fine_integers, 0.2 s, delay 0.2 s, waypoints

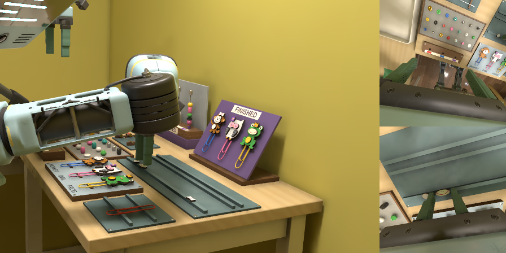R 535 -115 24, 0 0 -100, -10 -99 0, 36. L 425 193 264, 0 0 -100, 0 -100 0, 110. Base. Camera -38 -1115 346, 57 80 -20, 82 -57 5
53476,-11486,2387,-31332,1578,21,3616,42543,19258,26395,31411,23,-1,11000,0,0,0

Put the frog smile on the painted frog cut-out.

53478,-11497,2036,-31319,1743,-86,3907,42544,19260,26392,31410,24,-2,11000,9,6,1
